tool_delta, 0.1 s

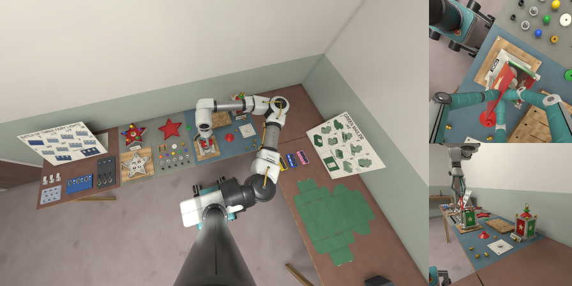R -57 875 356, -2 100 4, -27 -5 96, 0, tips 0 -7 198, 4 3 199, -4 3 199. Base. Camera 1147, 0 93 36, 100 0 0

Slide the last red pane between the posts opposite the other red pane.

R500500505500500500522t500517493i478487489m522487489
